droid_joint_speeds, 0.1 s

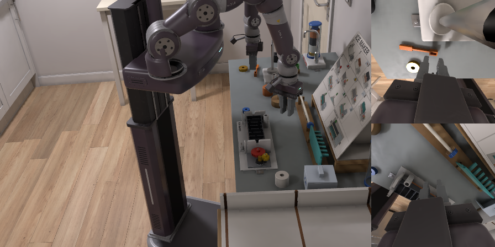R joints -31 58 5 99 0 18 -40, 413 22 110, 0 0 -100, 94 -34 0, 20. L joints 69 36 53 92 -30 0 -30, 162 453 54, 0 -1 -100, 16 -99 1, 24. Torso joints 889. Base. Camera 694 -1330 993, -38 74 -55, 91 39 -11

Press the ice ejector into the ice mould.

[-0.19, 0.32, -0.21, -0.61, -0.16, 0.57, -0.36, 0.78, 0.00, 0.02, -0.03, 0.01, 0.00, 0.00, -0.01, 0.75, 0.000, 0.000, 0.000, 0.00]
